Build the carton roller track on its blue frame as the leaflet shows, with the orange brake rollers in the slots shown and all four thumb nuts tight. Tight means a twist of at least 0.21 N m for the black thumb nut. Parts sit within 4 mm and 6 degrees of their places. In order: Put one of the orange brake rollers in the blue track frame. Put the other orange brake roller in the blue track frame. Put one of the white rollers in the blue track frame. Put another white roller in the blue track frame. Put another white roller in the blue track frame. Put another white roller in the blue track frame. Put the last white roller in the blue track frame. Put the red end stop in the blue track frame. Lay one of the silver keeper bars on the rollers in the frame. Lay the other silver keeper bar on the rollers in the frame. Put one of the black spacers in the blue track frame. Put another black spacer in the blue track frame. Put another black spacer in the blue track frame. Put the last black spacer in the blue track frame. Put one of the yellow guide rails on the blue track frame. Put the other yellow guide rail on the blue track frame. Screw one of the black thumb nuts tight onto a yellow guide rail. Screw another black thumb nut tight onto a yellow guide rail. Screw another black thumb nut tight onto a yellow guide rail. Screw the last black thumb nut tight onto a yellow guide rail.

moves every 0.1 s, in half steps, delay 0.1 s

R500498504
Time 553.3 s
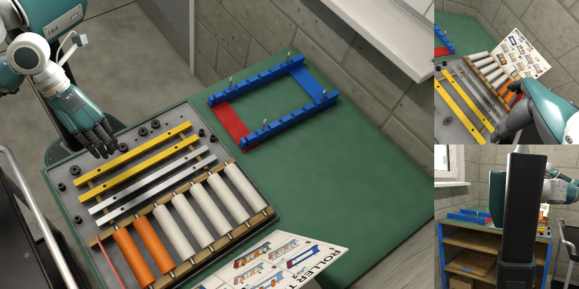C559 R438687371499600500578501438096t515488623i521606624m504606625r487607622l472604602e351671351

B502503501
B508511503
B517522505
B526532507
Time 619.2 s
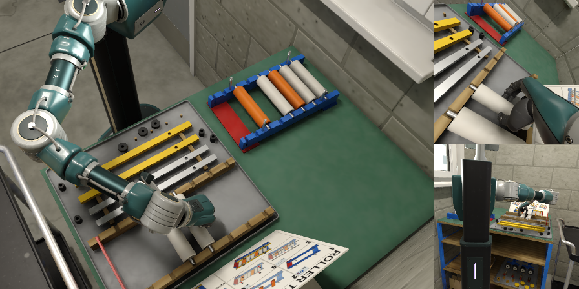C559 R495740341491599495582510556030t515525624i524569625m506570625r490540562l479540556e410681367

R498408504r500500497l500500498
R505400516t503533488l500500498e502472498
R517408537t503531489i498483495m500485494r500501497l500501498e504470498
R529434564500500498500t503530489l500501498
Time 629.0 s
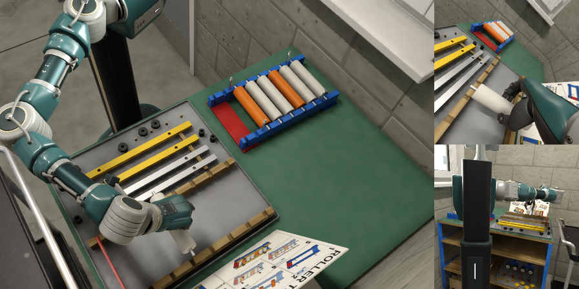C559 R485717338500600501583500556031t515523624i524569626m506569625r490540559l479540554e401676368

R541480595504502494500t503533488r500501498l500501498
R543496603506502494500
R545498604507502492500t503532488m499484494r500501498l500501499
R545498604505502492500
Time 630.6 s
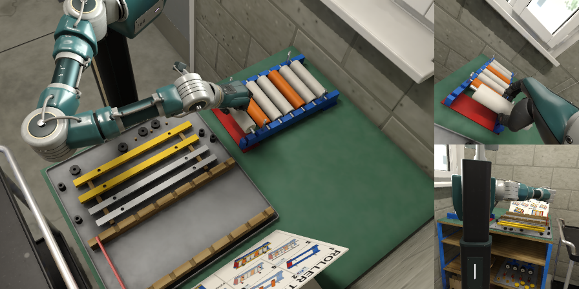C559 R524716419520597514582475551031t515523624i524569626m506570625r490542556l478542551e422680366

R519576547
R508576523
R501558508
R498530502
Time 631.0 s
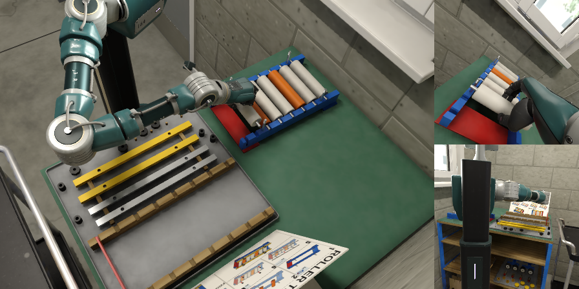C559 R528731428522596515582474551031t515523624i524569626m506570625r490542556l478542551e427687367

R498510502
hold
hold
R500512502t503527491i498486496m500487495r499501500
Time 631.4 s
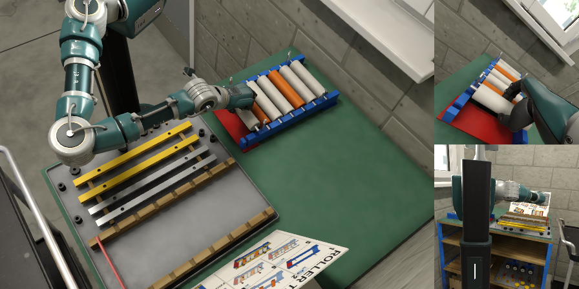C559 R527732428522596515582473551031t515523624i524569626m506570625r490542556l478542551e427688367

R500526502t502523493i499488497m500489496
R498532502502500500500t502520495i499489498m500490497
R498526502t501515497i499492498m500493498
R498514502t500505499i499497499m500497499
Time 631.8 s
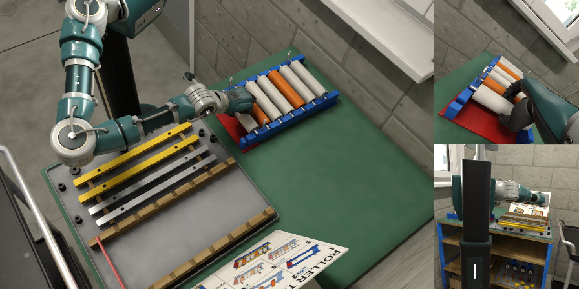C559 R527738428522596516582473550032t514523624i523569626m506570625r490543556l478542551e426691367

R496504500500502500500t500500499i500501500m500501500
Rt500499500i500502500
R498500502498500500500t500499500i500502500m500502500e498492498
R500500502498498500500t500498500i500502500m500502500
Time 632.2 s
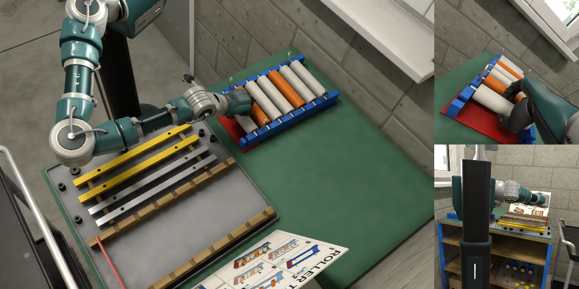C559 R527739428522596516582473550036t514521624i523572626m506572626r490543556l478542551e426690367

Rt500496500i500503500m500503500
Rm499504500
hold
R500494504
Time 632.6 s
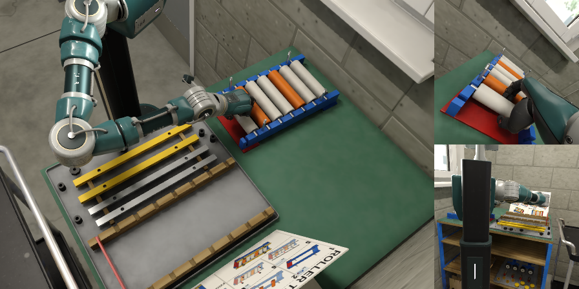C559 R527739427522596516582473551042t514518624i523574626m506574625r490543556l478542551e426690367

R500474504m500503500
R498448502m500503500
R492422495m501499500r500499502l500499502
R485410485t501503500i500496499m501497500r500497510l501497508
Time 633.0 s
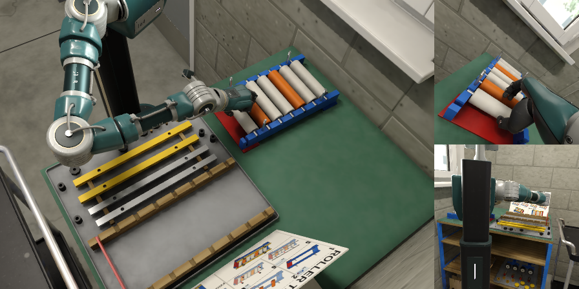C559 R526726426522596515582473551044t514517624i523575626m506576625r490542557l478541552e425686366

R469428458498498504500t501509500i500494499m501491500
R453456432498498506500t501511500i500494500m500490500
R444480416498500506500t500504500m500495500
R440494413496500506500t500503500i500496500m500496500
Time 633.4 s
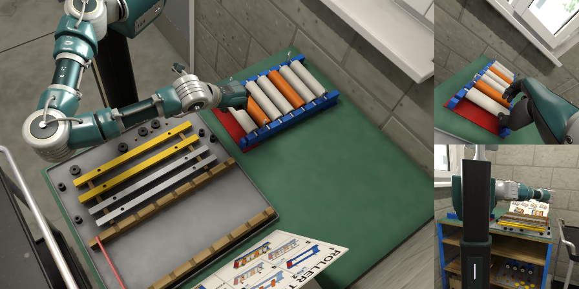C559 R518718413519597514582476551027t515526624i523569625m506567625r490540566l479539559e412680366

R442500414496498506500i500499500
R442500412496498506500t501513497i500494499m500493498r500501498l500501499
R442500412498498506500t500502500i500498500m500499500r500501500l500501500
R440500413498498506500t500508498i500495499m500495498r500500499l500500499
